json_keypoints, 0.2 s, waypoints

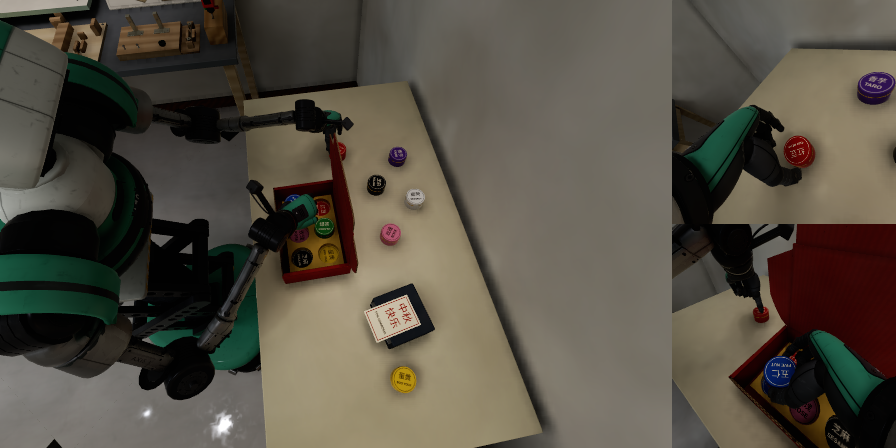R 433 56 94, -18 55 -82, 95 31 0, 33, tips 15 14 124, 15 78 125, 7 45 62, -10 42 56, -22 41 51. L 586 269 72, 13 -8 -99, -49 -87 0, 45, tips 15 -6 124, 15 -88 125, 6 -44 74, -10 -40 66, -22 -39 59. Base. Camera 455 -387 854, 9 43 -90, 98 -19 1
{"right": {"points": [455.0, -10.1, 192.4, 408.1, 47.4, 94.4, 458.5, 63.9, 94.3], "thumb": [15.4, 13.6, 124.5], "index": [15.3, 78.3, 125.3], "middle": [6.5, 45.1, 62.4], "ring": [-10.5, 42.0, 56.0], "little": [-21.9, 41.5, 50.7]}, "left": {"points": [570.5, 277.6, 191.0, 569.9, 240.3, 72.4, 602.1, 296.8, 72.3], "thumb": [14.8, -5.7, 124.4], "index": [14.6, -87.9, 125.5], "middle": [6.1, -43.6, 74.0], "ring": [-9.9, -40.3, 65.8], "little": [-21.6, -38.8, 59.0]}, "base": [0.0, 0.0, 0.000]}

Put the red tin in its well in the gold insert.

{"right": {"points": [454.0, -0.2, 182.5, 414.4, 59.8, 84.6, 450.3, 71.5, 84.5], "thumb": [16.5, 28.6, 122.4], "index": [16.2, 62.9, 122.5], "middle": [6.6, 44.7, 62.7], "ring": [-10.7, 42.2, 55.8], "little": [-21.5, 41.5, 50.6]}, "left": {"points": [573.8, 276.3, 178.5, 573.2, 238.3, 60.2, 605.2, 294.8, 59.7], "thumb": [14.8, -7.2, 124.4], "index": [14.7, -87.0, 125.5], "middle": [6.1, -43.6, 74.1], "little": [-21.1, -38.9, 58.3]}, "base": [0.0, 0.2, 0.000]}
